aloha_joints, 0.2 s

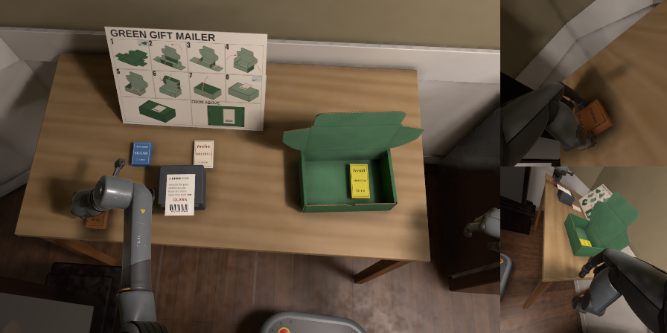R joints -15 58 13 135 82 -76 -25, 414 -291 147, -1 0 -100, 57 82 0, 23, tips 17 19 124, 26 74 125, 6 44 74, -13 40 67. L joints -2 51 5 80 14 -83 88, 415 693 20, -1 0 -100, 11 -99 0, 29, tips 16 -13 124, 26 -74 125, 6 -44 72, -13 -41 63. Torso joints 661. Base. Camera 145 216 1213, 34 5 -94, 12 -99 -2
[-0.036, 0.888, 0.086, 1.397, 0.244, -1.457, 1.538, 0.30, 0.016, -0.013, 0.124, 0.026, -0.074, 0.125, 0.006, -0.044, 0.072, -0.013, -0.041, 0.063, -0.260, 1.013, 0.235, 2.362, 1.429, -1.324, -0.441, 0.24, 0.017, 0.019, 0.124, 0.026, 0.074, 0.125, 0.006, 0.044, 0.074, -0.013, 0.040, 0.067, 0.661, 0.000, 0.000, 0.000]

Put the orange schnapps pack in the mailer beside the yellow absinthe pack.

[-0.048, 0.914, 0.121, 1.453, 0.268, -1.512, 1.519, 0.15, 0.018, -0.027, 0.122, 0.025, -0.061, 0.123, 0.006, -0.044, 0.069, -0.013, -0.041, 0.061, -0.263, 1.012, 0.236, 2.362, 1.429, -1.323, -0.444, 0.24, 0.017, 0.019, 0.124, 0.026, 0.073, 0.125, 0.006, 0.044, 0.074, -0.013, 0.040, 0.067, 0.662, 0.000, 0.000, 0.000]
